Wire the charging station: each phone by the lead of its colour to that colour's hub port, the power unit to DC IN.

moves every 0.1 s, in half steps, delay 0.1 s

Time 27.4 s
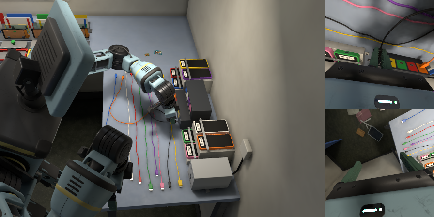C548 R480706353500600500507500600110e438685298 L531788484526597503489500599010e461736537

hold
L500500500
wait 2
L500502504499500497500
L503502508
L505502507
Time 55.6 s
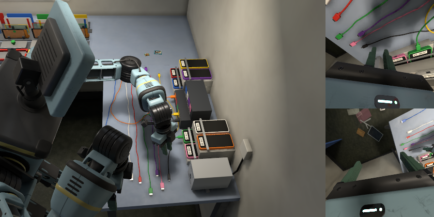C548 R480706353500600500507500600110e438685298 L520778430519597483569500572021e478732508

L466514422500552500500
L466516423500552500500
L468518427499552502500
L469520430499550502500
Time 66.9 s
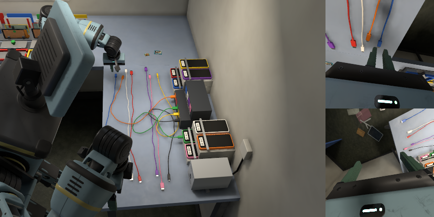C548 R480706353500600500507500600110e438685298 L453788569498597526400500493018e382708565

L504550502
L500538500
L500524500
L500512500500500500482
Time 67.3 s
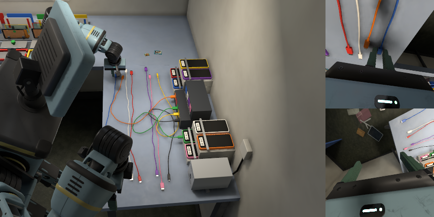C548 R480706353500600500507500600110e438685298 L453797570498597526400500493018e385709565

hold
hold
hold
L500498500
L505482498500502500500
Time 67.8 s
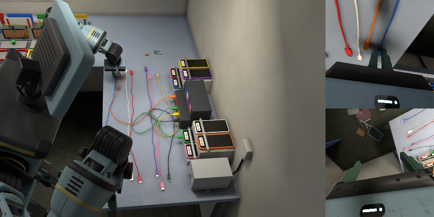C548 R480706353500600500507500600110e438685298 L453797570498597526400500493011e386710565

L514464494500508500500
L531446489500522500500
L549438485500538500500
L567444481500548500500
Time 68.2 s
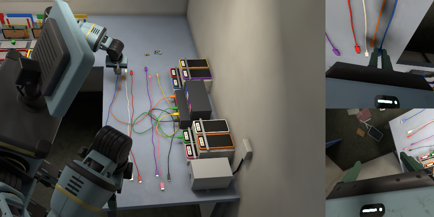C548 R480706353500600500507500600110e438685298 L459787568502597526400500509011e386709565

L577458477500552500500
L585472475500552500500
L591482473500552500500
L593486474500552500500
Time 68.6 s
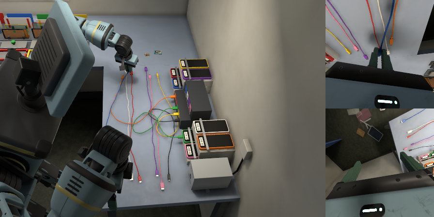C548 R480706353500600500507500600110e438685298 L477780562512597523411500546011e397713567

L591488473500552500500
L591488473500552500500
L591488473500552500500
L591488473499554497500
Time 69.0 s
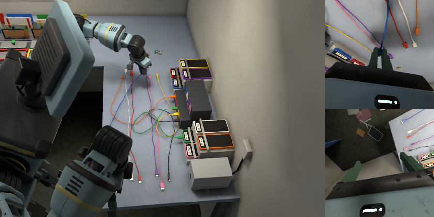C548 R480706353500600500507500600110e438685298 L497777556519597517436499577011e411718566

L589490472499554497500
L588502474500552500500e575516483
L585516476502550501500e570516478
L569532484501544498500
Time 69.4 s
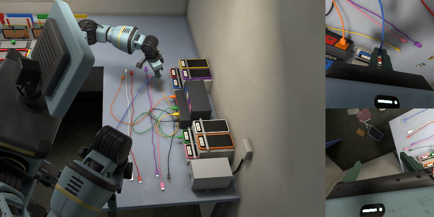C548 R480706353500600500507500600110e438685298 L516777550524597508470500595011e427723562

L546548490500536500500
L529548497500524500500
L517538498501512498500
L509524500
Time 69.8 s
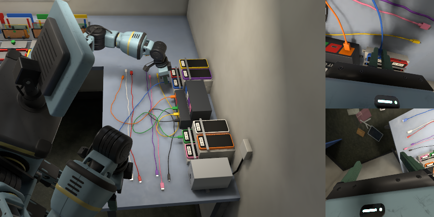C548 R480706353500600500507500600110e438685297 L524787549526597503489500599011e433727559

L506510501
L504504502
hold
hold
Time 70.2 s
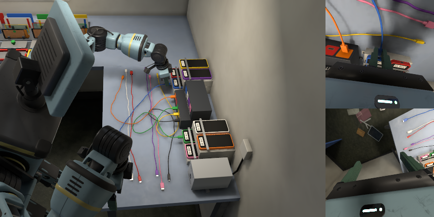C548 R480706353500600500507500600110e438685297 L525788549526597503489500599011e434727559

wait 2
L502500501
L503500504
L505500503
L510500503
L515500501
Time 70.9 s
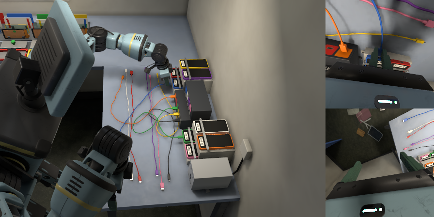C548 R480706353500600500507500600110e438685297 L525788550526597503489500599011e435727558

L517500502499500497500
L520502501500500496500
L523502503501500494500
L521502502501500494500
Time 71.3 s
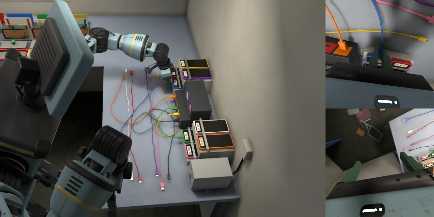C548 R480705353500600500507500600110e438685298 L527788550526596503488500599011e437728557

hold
L506500501501500498500
L498500499499500502500
L496500498
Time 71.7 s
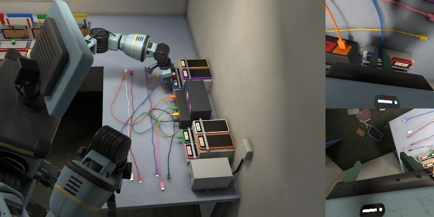C548 R480706353500600500507500600110e438685297 L528788550526597503489500599011e437728557

hold
hold
L497500496499500502510
L497500496499500502506
hold
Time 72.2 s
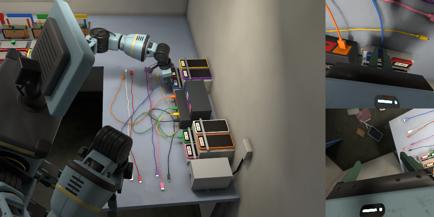C548 R480706353500600500507500600110e438685297 L528788550526597503488500599011e437728557

L496500498
hold
hold
L498496499
L497484501
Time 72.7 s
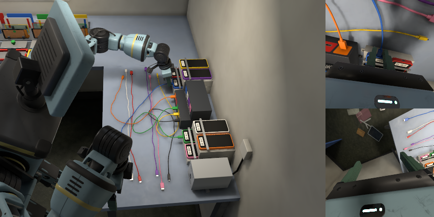C548 R480706353500600500507500600110e438685297 L527788550525597503488500599017e437728558

L493466501501496498500
L483450502501480498500
L475442505500464500500
L460454513500454500500
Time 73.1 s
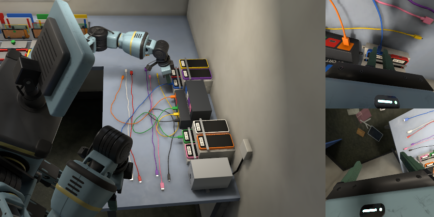C548 R480706353500600500507500600110e438685297 L525780550526596506479500598017e434725559

L448474522500448500500
L441494530500446500500
L438508533499448502500
L438514533499448502500
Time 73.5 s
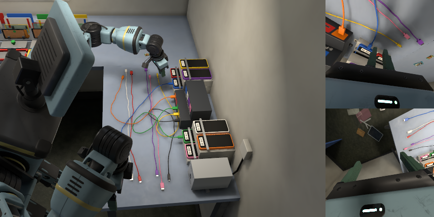C548 R480706353500600500507500600110e438685297 L514775555522596515444500583017e424722563

L439514534500448500504
L439512534500448500500
L438512533500446500500
L438514533500446500500
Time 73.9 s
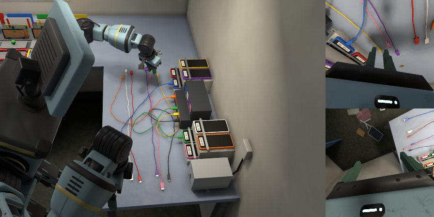C548 R480706353500600500507500600110e438685297 L500778563515597522417500555021e415720566

L439516531499448502500
L440516532499448502500
L440518532500448500500
L444518529500452500500e470492505
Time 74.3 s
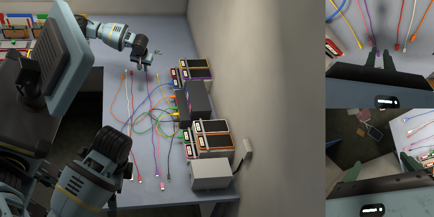C548 R480706353500600500507500600110e438685297 L487782570505597525402500518021e408717567

L448518527500456500500e473498504
L454514523500468500500
L460510520500480500500
L475508514
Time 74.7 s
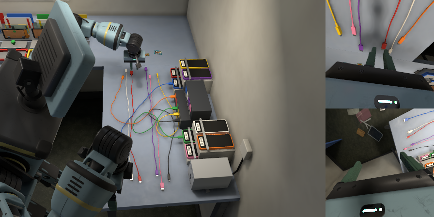C548 R480706353500600500507500600110e438686298 L477785575498597526400500490021e402715567

L490508506
hold
hold
hold
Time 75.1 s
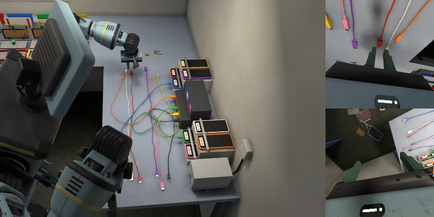C548 R480706353500600500507500600110e438686298 L474786577497597526401500488021e401715567

L503526499
L504550497
L502552496
L501538498
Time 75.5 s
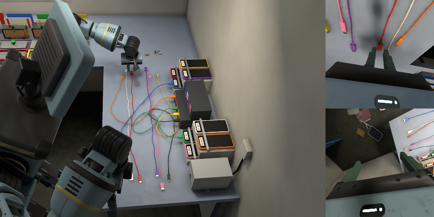C548 R480706353500600500507500600110e438686298 L475793576497597525401500488021e403716567

L500524500
L500512500500500500479
hold
hold
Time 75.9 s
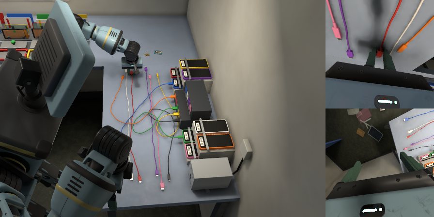C548 R480706353500600500507500600110e438686298 L475797576497597526401500488015e404717567

hold
L500500500
L503486495500502500500
L508466489500506500500
L517448475500518500500
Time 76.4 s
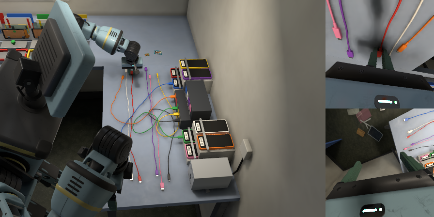C548 R480706353500600500507500600110e438686298 L475796576497597526401500489015e404717567

L528440463500534500500
L540444449500544500500
L549454440500548500500
L556470432500548500500
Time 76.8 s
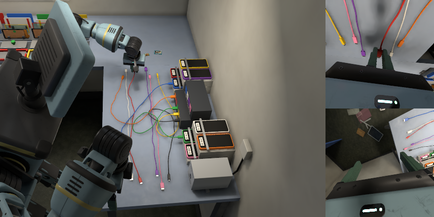C548 R480706353500600500507500600110e438686298 L482783566504597526401500515015e406717567

L559482427499548502500
L557488426499550502500
L557490426500550500500
L557490426501548498500e553512489
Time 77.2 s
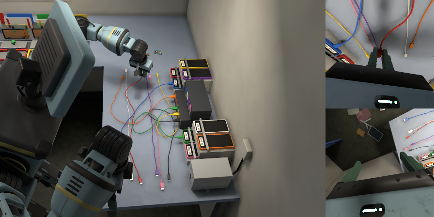C548 R480706353500600500507500600110e439686298 L494779551512597522413499550015e416721565

L559490427498548499500e555510486
L559488427498550499500e559510481
L557492426500550500500
L557490426500548500500
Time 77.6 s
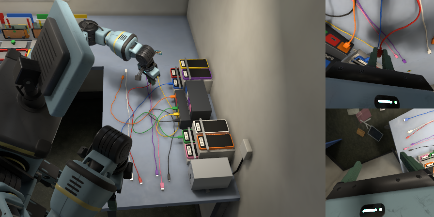C548 R480706353500600500507500600110e438685297 L506777535520597516438500578015e429723562

L557494426500548500500
L558508433500548500500
L556524444498546499500
L547540461498540499500
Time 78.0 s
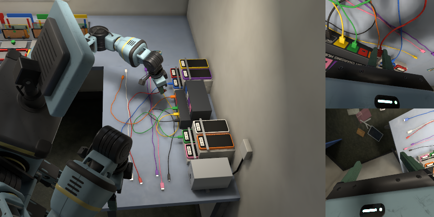C548 R480706353500600500507500600110e438685298 L519777520524597508469499595015e441727555

L534546477500530500500
L523544487500518500500e514510490
L515534492501508498500
L511518497
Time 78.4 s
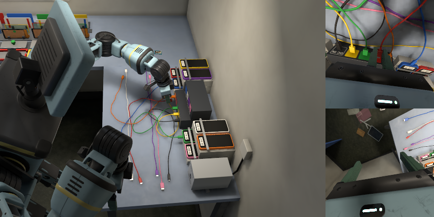C548 R480706353500600500507500600110e438685298 L526787515525597503488500599015e445730552

L506508501500500500500
hold
hold
hold
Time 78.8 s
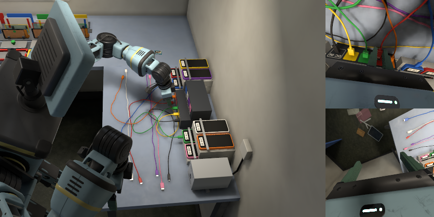C548 R480706353500600500507500600110e438685298 L527788515526597503489500599015e446730552

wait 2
L503500504
L504500505501500498500
L508500502
L511500501
L515500501498500499500
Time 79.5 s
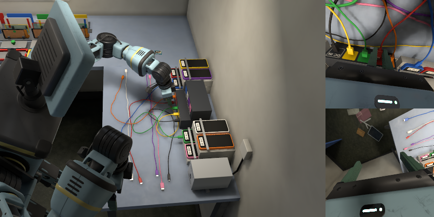C548 R480706353500600500507500600110e438685298 L528788515526596503489500599015e447731551

L520500501499500497500
L523502503500500496500
L525502504501500494500
L523502503
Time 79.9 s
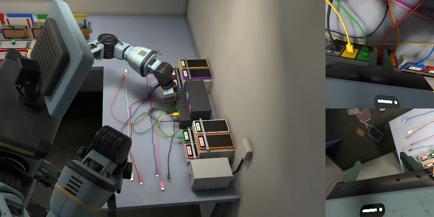C548 R480705353500600500507500600110e438685298 L531788515527596503489500599015e448731550

L519502503
L510502503499500497500
L500500500499500502500
L498500499
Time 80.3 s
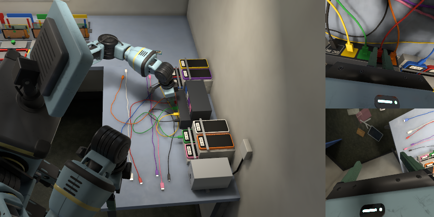C548 R480706353500600500507500600110e438685298 L531788515526596503489500599015e448731550

hold
hold
L500500500500500500510
L500500500500500500507
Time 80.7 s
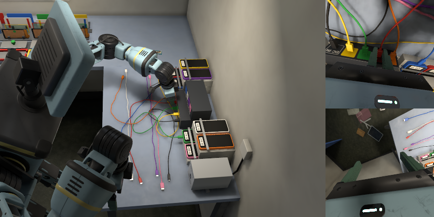C548 R480706353500600500507500600110e438685298 L531788515526597503489500599015e448731550

hold
hold
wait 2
L498498499
L496484500
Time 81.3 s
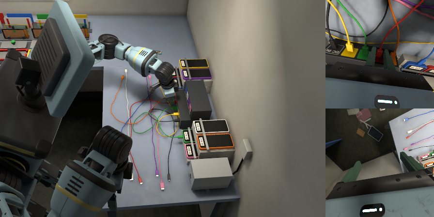C548 R480706353500600500507500600110e438685298 L531788515526597503489500599022e448731550

L493466501500496500500
L484446505500480500500
L476438512500464500500
L470450532500454500500
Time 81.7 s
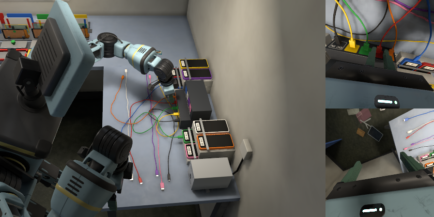C548 R480706353500600500507500600110e438685298 L528780516526596506479500598022e446728552

L468472553500450500500
L465492567499448502500e466484523
L466502570499448502500
L467504571500448500500
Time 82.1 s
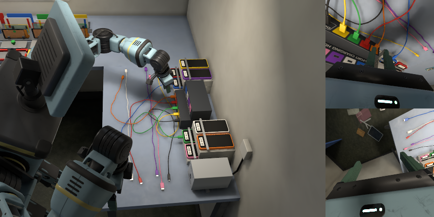C548 R480706353500600500507500600110e438685298 L521774528522597514445500583022e440725556

L466506570502448501496
L467506571502448501500
L467506573500448500500
L465508572500448500500
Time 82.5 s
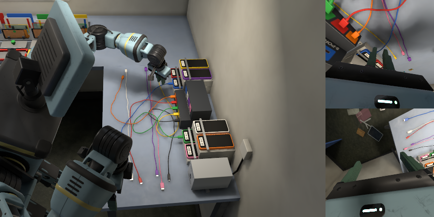C548 R480706353500600500507500600110e438685297 L514776543514597522417500556018e433724560

L466508570500448500500
L468514569500448500500
L469520567502448501500
L471526559502452501500
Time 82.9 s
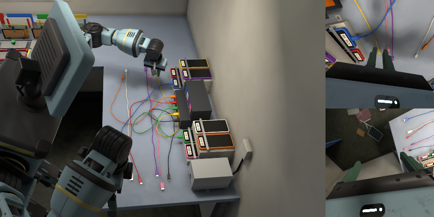C548 R480706353500600500507500600110e438685297 L507778559505597525402500520018e428724562

L474530554500458500500
L477530544500468500500
L482526534500480500500
L490518520501492498500
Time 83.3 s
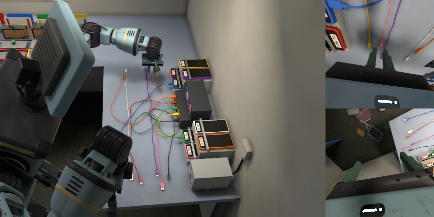C548 R480706353500600500507500600110e438685298 L502784569497597526400499491018e426725562

L497510510
hold
hold
L500500500
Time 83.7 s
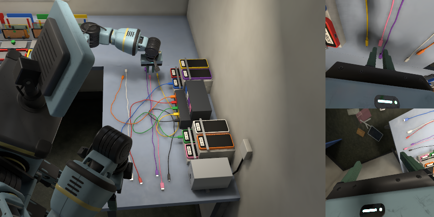C548 R480706353500600500507500600110e438685298 L501786571498597526401500490018e425725563

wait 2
L502500513
L504504527499500502500
L506514544
L507524551
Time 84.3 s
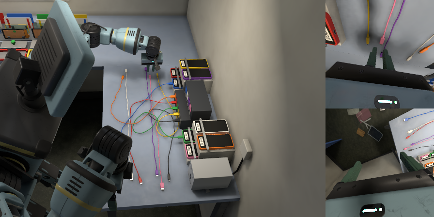C548 R480706353500600500507500600110e438685298 L502788577497597525401499490018e427725562

L505528534
L502530513
L501532503
L500530500e505500498
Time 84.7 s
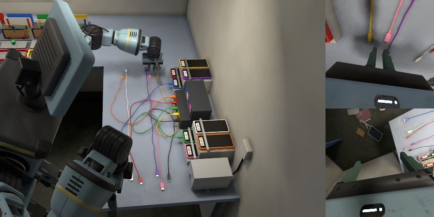C548 R480706353500600500507500600110e438685298 L503794581497597525401499490018e428727561

L500520500
L498508499
L489502499
L481500497
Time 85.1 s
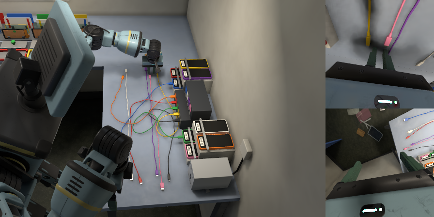C548 R480706353500600500507500600110e438685298 L502797581497597525401499490018e428727562

L486500488
L496500478
L503500468
L505500464
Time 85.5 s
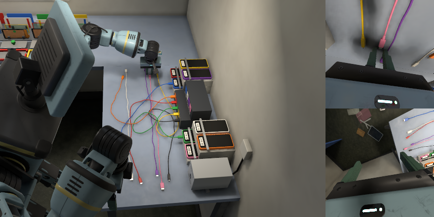C548 R480706353500600500507500600110e438685298 L500797577497597526401499490018e426726562

L505500469
L503500477
L501504485
L499506493
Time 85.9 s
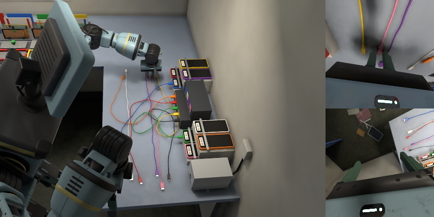C548 R480706353500600500507500600110e438685298 L501797572497597526401500490018e427727562

hold
hold
L501504498500500500482
hold
hold
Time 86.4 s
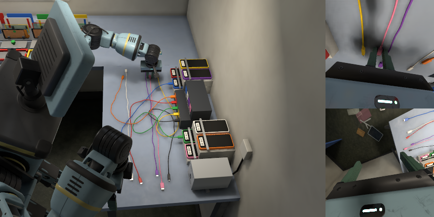C548 R480706353500600500507500600110e438685298 L501797571497597526401500489011e427727562

hold
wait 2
L500484496499502502500
L501462489500506500500
L506430476500516500500
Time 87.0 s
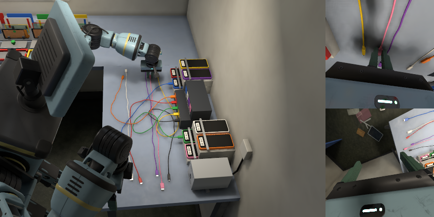C548 R480706353500600500507500600110e438685298 L501795571497597526400500491011e427727562

L510410460500526500500
L518416431500534500500
L525438405499538502500
L529466384499540502500
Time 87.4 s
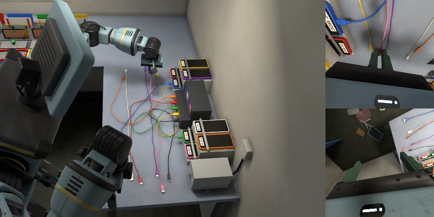C548 R480706353500600500507500600110e438685298 L504777556504597526401500515011e427723562

L529488375500538500500e546504481
L531498372500538500500e553508476
L531500372499540502500e558510471
L531502372499540502500e563512465
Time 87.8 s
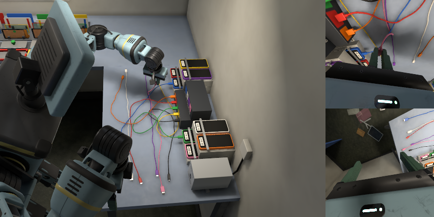C548 R480706353500600500507500600110e438685298 L511775529511596524410499543011e439725557

L530500373498538499500
L529500371498538499500
L529500371500540500500
L531500372500540500500
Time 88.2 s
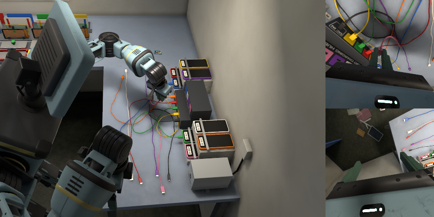C548 R480706353500600500507500600110e438685298 L517775501517597520426500568011e454728546

L530500373498540499500e566504433
L529500371497540501500e566498426
L529498371500538500500
L529500371500538500500
